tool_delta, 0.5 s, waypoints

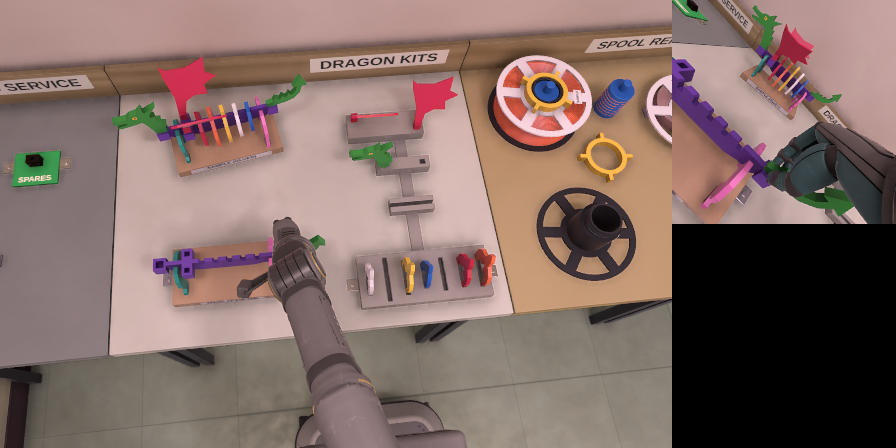R -64 867 279, -3 100 -2, -13 2 99, 5, tips 13 30 104, 17 47 106, 4 47 105. Base. Camera 981, 3 93 35, 100 -3 0

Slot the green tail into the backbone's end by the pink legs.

R500500487500500500506t500496500i500504500m500503500 B500500500
